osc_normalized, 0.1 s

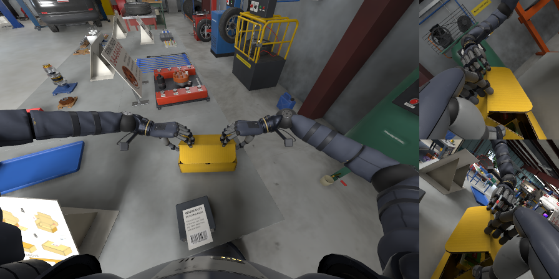R 485 -87 966, -4 51 -86, -7 86 51, 54, tips 15 11 125, 22 79 126, 4 81 125, -12 75 122, -27 77 109. L 479 105 965, -2 -51 -86, 3 86 -51, 55, tips 15 -12 125, 22 -79 125, 4 -85 125, -13 -77 122, -27 -79 109. Base. Head 0 49. Camera 128 0 1411, 66 0 -75, 0 -100 0

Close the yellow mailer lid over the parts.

[-0.018, -0.008, -0.018, -0.071, -0.008, -0.011, -0.05, 0.000, 0.000, 0.000, 0.000, 0.000, 0.000, 0.000, 0.000, 0.000, 0.000, 0.000, 0.000, 0.000, 0.000, 0.000, -0.019, 0.007, -0.019, 0.081, 0.000, 0.013, -0.05, 0.000, 0.000, 0.000, 0.000, 0.000, 0.000, 0.000, 0.000, 0.000, 0.000, 0.000, 0.000, 0.000, 0.000, 0.000, 0.000, 0.000, 0.000, 0.000, 0.000]
